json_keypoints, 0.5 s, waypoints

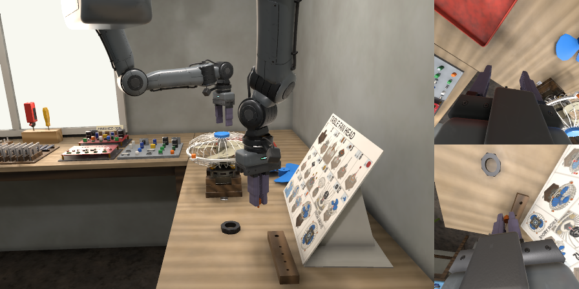R 206 -402 125, 0 0 -100, 100 -8 0, 12. L 490 211 178, 0 0 -100, 0 -100 0, 64. Base. Camera -263 -1033 473, 48 84 -26, 86 -51 -4
{"right": {"points": [206.6, -401.9, 245.3, 190.4, -401.1, 125.3, 222.3, -403.6, 125.2]}, "left": {"points": [489.6, 210.7, 298.3, 489.6, 168.6, 178.3, 489.5, 252.6, 178.3]}, "base": [0.0, 0.0, 0.000]}

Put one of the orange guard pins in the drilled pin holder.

{"right": {"points": [187.1, -511.9, 205.1, 177.5, -510.8, 85.0, 197.2, -513.9, 85.1]}, "left": {"points": [489.7, 210.5, 298.2, 489.7, 168.5, 178.2, 489.7, 252.5, 178.3]}, "base": [-0.1, 0.0, 0.000]}
